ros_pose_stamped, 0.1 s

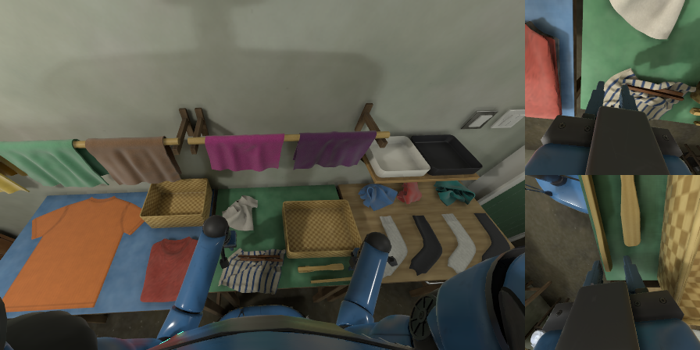R 275 -382 808, -20 5 -98, 98 0 -20, 40. L 387 123 882, 8 0 -100, 0 -100 0, 30. Base. Head -3 52. Camera 106 -4 1684, 62 -3 -78, -5 -100 0
right_pose: {position: {x: 0.2750, y: -0.3825, z: 0.8077}, orientation: {x: -0.704, y: -0.702, z: 0.056, w: 0.089}}
right_gripper: {position: 0.0399}
left_pose: {position: {x: 0.3868, y: 0.1232, z: 0.8818}, orientation: {x: 0.999, y: -0.002, z: 0.040, w: 0.001}}
left_gripper: {position: 0.0300}
base: {forward: 0.0000, left: 0.0000, turn_left: 0.000}
head: {pan: -0.053, tilt: 0.900}

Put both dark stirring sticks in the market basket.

right_pose: {position: {x: 0.2791, y: -0.3821, z: 0.8079}, orientation: {x: -0.704, y: -0.702, z: 0.056, w: 0.089}}
base: {forward: -0.0001, left: 0.0000, turn_left: 0.000}
